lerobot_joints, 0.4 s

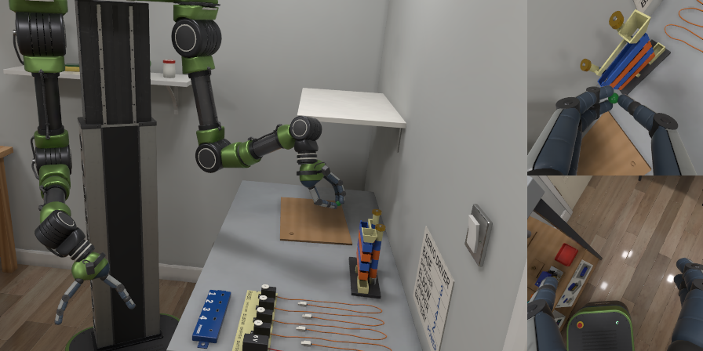R joints 4 -12 95 47 -65 62, 489 -169 810, 50 0 -87, 0 -100 0, 126, tips 0 -88 137, 12 87 139, -12 87 139. L joints 36 6 114 16 -105 55, 484 526 1023, 33 58 -74, 15 -81 -57, 6, tips 0 12 145, 12 -11 147, -12 -10 147. Torso joints 715. Base. Camera 1577 -265 1556, -84 42 -33, 43 90 5
{"right_j1.pos": 3.6, "right_j2.pos": -11.7, "right_j3.pos": 94.9, "right_j4.pos": 46.9, "right_j5.pos": -65.2, "right_j6.pos": 61.5, "right_grip.pos": 100, "right_thumb_x.pos": 0.0, "right_thumb_y.pos": -88.1, "right_thumb_z.pos": 137.5, "right_index_x.pos": 11.5, "right_index_y.pos": 86.5, "right_index_z.pos": 138.7, "right_middle_x.pos": -11.5, "right_middle_y.pos": 87.1, "right_middle_z.pos": 138.6, "left_j1.pos": 36.1, "left_j2.pos": 6.2, "left_j3.pos": 114.3, "left_j4.pos": 16.0, "left_j5.pos": -105.2, "left_j6.pos": 55.1, "left_grip.pos": 4, "left_thumb_x.pos": 0.0, "left_thumb_y.pos": 12.3, "left_thumb_z.pos": 144.6, "left_index_x.pos": 11.5, "left_index_y.pos": -10.7, "left_index_z.pos": 146.6, "left_middle_x.pos": -11.5, "left_middle_y.pos": -10.0, "left_middle_z.pos": 146.6, "t1.pos": 714.8, "forward.pos": 0.0, "left.pos": 0.0, "turn_left.pos": 0.0}

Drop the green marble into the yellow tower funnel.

{"right_j1.pos": 3.6, "right_j2.pos": -11.8, "right_j3.pos": 95.0, "right_j4.pos": 47.0, "right_j5.pos": -65.3, "right_j6.pos": 61.5, "right_grip.pos": 100, "right_thumb_x.pos": 0.0, "right_thumb_y.pos": -88.5, "right_thumb_z.pos": 137.2, "right_index_x.pos": 11.5, "right_index_y.pos": 86.7, "right_index_z.pos": 139.0, "right_middle_x.pos": -11.5, "right_middle_y.pos": 87.6, "right_middle_z.pos": 137.9, "left_j1.pos": 32.9, "left_j2.pos": 15.3, "left_j3.pos": 102.5, "left_j4.pos": 24.3, "left_j5.pos": -79.8, "left_j6.pos": 91.5, "left_grip.pos": 0, "left_thumb_x.pos": 0.0, "left_thumb_y.pos": 7.5, "left_thumb_z.pos": 142.8, "left_index_x.pos": 11.5, "left_index_y.pos": -6.5, "left_index_z.pos": 145.2, "left_middle_x.pos": -11.5, "left_middle_y.pos": -5.4, "left_middle_z.pos": 144.3, "t1.pos": 714.7, "forward.pos": 0.0, "left.pos": -0.1, "turn_left.pos": 0.0}
